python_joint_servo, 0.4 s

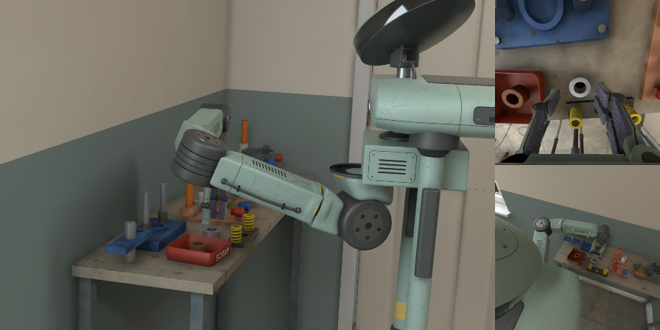R joints -21 110 79 110 68 93 -77, 579 -268 66, 0 1 -100, -23 -97 -1, 60. Torso joints 556. Base. Camera 269 1690 600, 11 -97 -20, -99 -12 4
arm.servo_j([-0.373, 1.912, 1.385, 1.918, 1.184, 1.626, -1.351])
arm.gripper.move(0.060)
torso.move(0.556)
base.move(0.000, 0.000, 0.000)

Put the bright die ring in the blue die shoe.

arm.servo_j([-0.365, 1.919, 1.400, 1.920, 1.190, 1.605, -1.460])
